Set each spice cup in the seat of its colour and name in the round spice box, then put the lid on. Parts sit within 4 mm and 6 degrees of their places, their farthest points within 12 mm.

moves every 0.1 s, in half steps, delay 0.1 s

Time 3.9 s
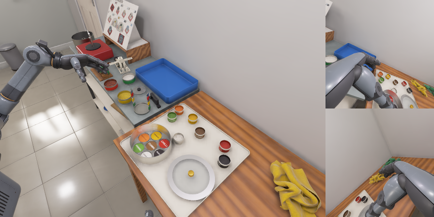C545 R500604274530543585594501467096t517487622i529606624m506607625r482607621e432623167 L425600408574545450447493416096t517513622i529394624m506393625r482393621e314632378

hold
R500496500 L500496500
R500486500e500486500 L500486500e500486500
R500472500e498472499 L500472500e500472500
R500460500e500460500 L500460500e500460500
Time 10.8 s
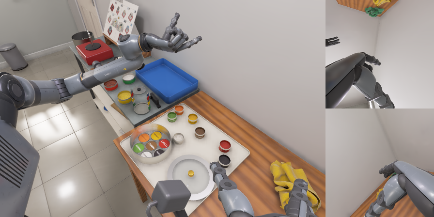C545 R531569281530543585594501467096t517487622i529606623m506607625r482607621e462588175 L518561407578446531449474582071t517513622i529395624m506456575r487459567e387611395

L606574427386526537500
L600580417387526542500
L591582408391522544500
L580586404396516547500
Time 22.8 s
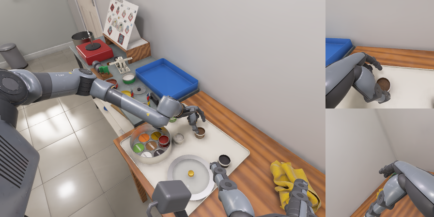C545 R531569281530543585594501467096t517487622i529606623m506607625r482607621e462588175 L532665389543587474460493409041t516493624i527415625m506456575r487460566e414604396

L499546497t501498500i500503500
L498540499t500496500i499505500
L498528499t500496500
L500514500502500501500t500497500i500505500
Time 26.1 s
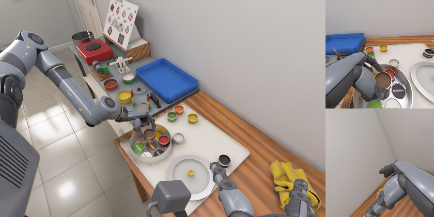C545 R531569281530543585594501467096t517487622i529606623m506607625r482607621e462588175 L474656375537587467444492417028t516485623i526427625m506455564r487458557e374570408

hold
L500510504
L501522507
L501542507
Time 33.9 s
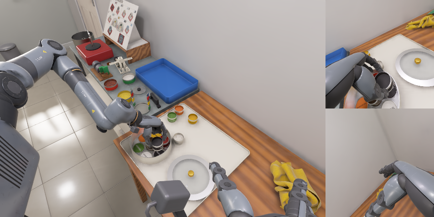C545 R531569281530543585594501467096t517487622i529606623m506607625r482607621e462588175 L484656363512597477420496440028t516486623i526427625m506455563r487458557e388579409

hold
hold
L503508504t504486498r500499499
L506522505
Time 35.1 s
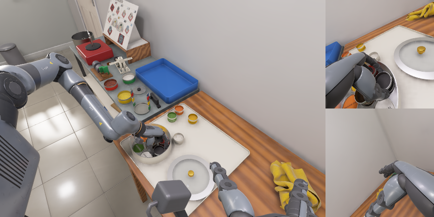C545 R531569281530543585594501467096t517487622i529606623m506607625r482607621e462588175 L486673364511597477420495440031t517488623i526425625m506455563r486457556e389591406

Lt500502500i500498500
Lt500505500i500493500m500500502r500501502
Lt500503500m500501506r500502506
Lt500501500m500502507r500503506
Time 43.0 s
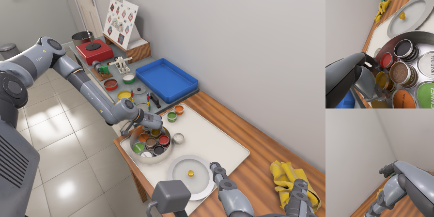C545 R531569281530543585594501467096t517487622i529606623m506607625r482607621e462588175 L481672388505596527400503506036t518490624i527419625m506455566r487458558e387577409

L500488500m500500506r500501505
L500476500r500501505
L501462498499506502500m500501503
L505450498496516503500t500501500i500499500
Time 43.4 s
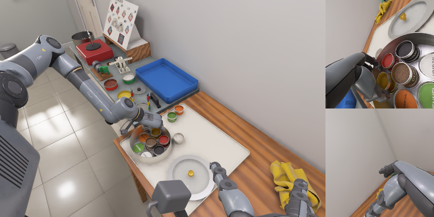C545 R531569281530543585594501467096t517487622i529606623m506607625r482607621e462588175 L481669388505596527400503506037t517490624i527418625m506456574r487460566e387573410

L515452497491526504500
L528462494487532507500t499502500i500497500
L543472491486534509500
L557482487486534509500t500502500
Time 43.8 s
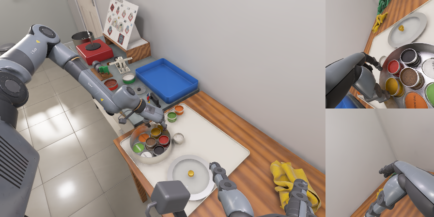C545 R530569281530543585594501467096t517487622i529606623m506607625r482607621e462588175 L486660387506598519403500526039t517492624i527416625m506456575r487460566e390565410

L567492484487534507500
Re498500499 L576500481490532506500e586492496
Re498502499 L570506483490530506500e591494491
L558510488492530507500e577510486
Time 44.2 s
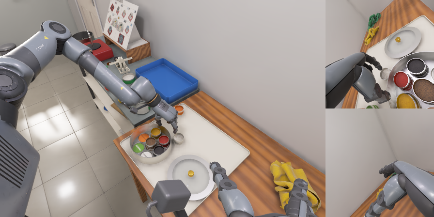C545 R531569281530543585594501467096t517487622i529606623m506607625r482607621e462588175 L500659383504600509413499549041t517493624i527415625m506456575r487460566e407563409

L544512489490528506500e558526488
L528514490490528506500e542534488
L514514494491524504500
hold
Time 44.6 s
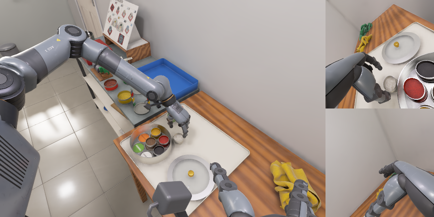C545 R531569281530543585594501467096t517487622i529606623m506607625r482607621e462588175 L509662381500600501425499566041t517493624i527415625m506456575r487460566e417570407

hold
hold
hold
L500500500
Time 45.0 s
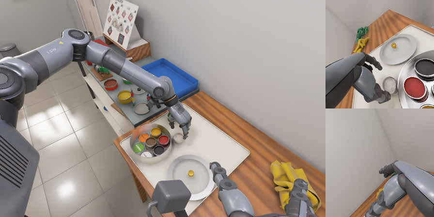C545 R531569281530543585594501467096t517487622i529606623m506607625r482607621e462588175 L509662380500600500427500568041t517493624i527415625m506456575r487460566e417570407

hold
L499508502
L496518503
L495532504
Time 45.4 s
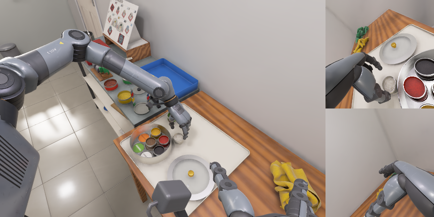C545 R531569281530543585594501467096t517487622i529606623m506607625r482607621e462588175 L509664381500600500427500568041t517493624i527415625m506456575r487460566e417571406

L495542504i500501500
L498540504t500496500i500505500
L499532502
L499516502500500500500t500497500i500504500
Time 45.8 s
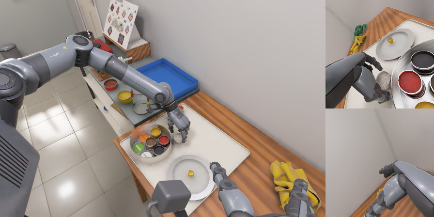C545 R531569281530543585594501467096t517487622i529606623m506607625r482607621e462588175 L508672382500600500427500568037t517490624i527418625m506456575r487460566e418576405

Lt500498500i500505500
Lt500498500i500505500
Lt500497500i500505500
Lt500497500i500505500
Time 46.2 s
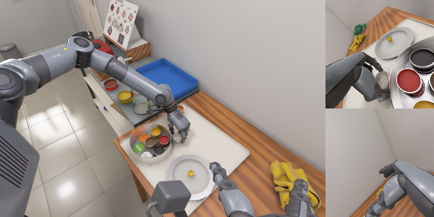C545 R531569281530543585594501467096t517487622i529606623m506607625r482607621e462588175 L508673382500600500427500568032t517488624i526423625m506456575r487460566e418576405

Lt500496500i500506500
Lt499500500i500502500
Lt500495500i499505499m500500499r500500499
Lt501489499i499510498m500500497r500500497
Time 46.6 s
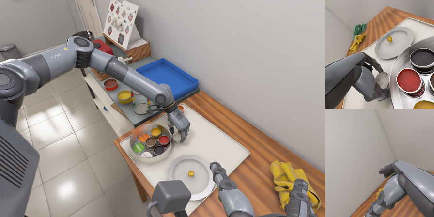C545 R531569281530543585594501467096t517487622i529606623m506607625r482607621e462588175 L508673382500600500427500568030t516488624i526426625m506456574r487460566e418576405

L500492500t502486498i499512497
L500480500m500500497r500500497
L500456500t502485498i499514497m500500497r500500497
L501436498m500500497r500500497e486460509
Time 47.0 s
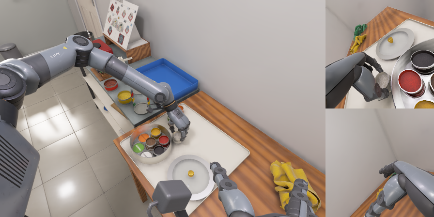C545 R531569281530543585594501467096t517487622i529606623m506607625r482607621e462588175 L508670382500600500427500568027t516486623i526427625m506456571r487459563e418575406

L499430497500496500500m500500497r500500497e486452509
Re499496497 L489436494500488500500m500500497r500500497
L472448485502480501500
L450462474502476501500m500500497r500499498
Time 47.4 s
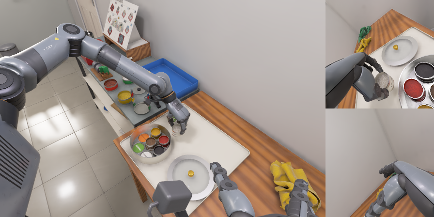C545 R531569281530543585594501467096t517487622i529606623m506607625r482607621e462588175 L506655380500600501421499562027t516485623i526427625m506456567r487459559e412562408

L428482460499476502500
L415496451499476502500e428488507
L408506447499476502500m500499498r500499499e422504506
L410510448500476500500e426506504
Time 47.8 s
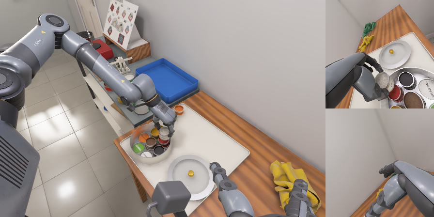C545 R531569281530543585594501467096t517487622i529606623m506607625r482607621e462588175 L488653371498600501411498546027t516485623i526427625m506456564r487458557e397559410

L417510452500478500500
L426510456500480500500
L447506468500484500500
L466506480498490499500
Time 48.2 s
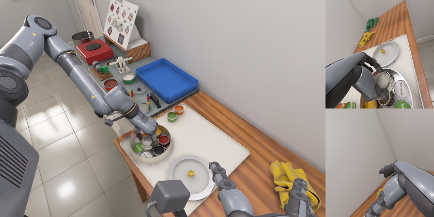C545 R530569281530543585594501467096t517487622i529606623m506607625r482607621e462588175 L472655362498600502406498533028t516485623i526427625m506455563r486458557e386559409

L483502489498496499500
L493502496500498500500
hold
hold
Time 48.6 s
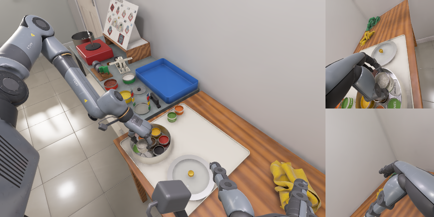C545 R531569281530543585594501467096t517487622i529606623m506607625r482607621e462588175 L470656360499600501405498531028t516485623i526427625m506455563r486458557e385559409

hold
L504508502
L506522501
L506542501
L504556500t504486498i499514497r500499500
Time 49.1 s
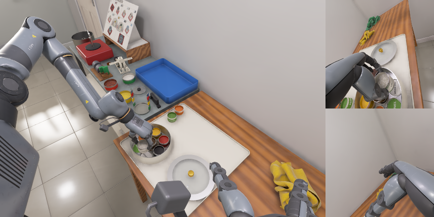C545 R531569281530543585594501467096t517487622i529606623m506607625r482607621e462588175 L471658360499600501405498531028t516485623i526427625m506455563r486458557e386561410

L503558499
L500550500t503489499i499511498
L500536500t500496500i500504500r500501500
L500522500t499500500i500499500
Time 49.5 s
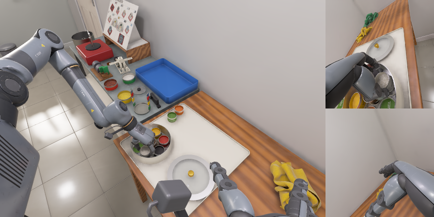C545 R531569281530543585594501467096t517487622i529606623m506607625r482607621e462588175 L472671361498600501405498531028t517486623i526427625m506455563r486457557e388573410

L498510499t499501500
L497502501t499502500i500499500
Lt499502500i500498500
Lt500505500i501493500m500500502r500500502
